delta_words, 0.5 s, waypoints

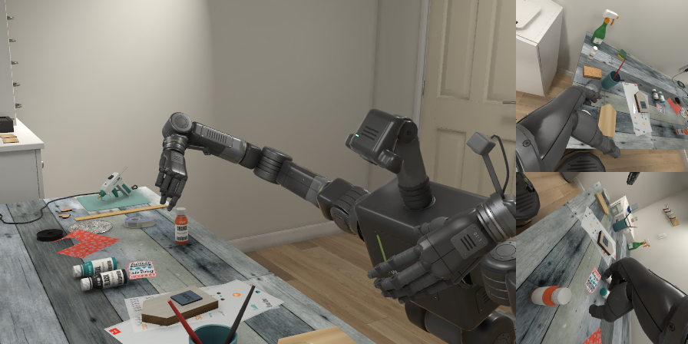R -238 412 1396, -35 92 -19, 40 -3 -91, 37, tips 15 11 124, 15 82 126, 6 43 73, -10 40 64, -22 40 58. L 217 306 779, -43 47 78, 68 -40 61, 96, tips 15 12 123, 21 -106 124, 4 -106 125, -13 -107 122, -28 -104 102. Camera 1304, 0 23 97, 100 -1 0

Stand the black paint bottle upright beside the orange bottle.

R left 78 down 36 near 179 tipnear 2 ccw 4 tipleft 7 open 1t500500500i500501500m500500501r500500501l501499501 L right 0
